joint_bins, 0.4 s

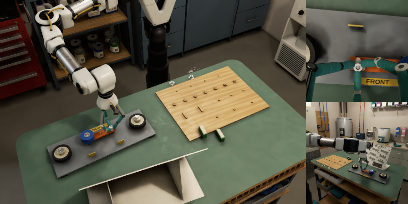R joints 86 77 -96 89 -93 79 -54, 477 -477 50, 1 -3 -100, -40 -92 2, 11, tips 0 -10 198, 11 7 198, -9 6 198. Torso joints 397. Base. Camera 1290 -651 1066, -62 29 -73, 45 89 -2

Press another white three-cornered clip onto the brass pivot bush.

130 129 130 131 128 132 129 0 128 128 128 128 128 128 128 128 128 128 128 128 128
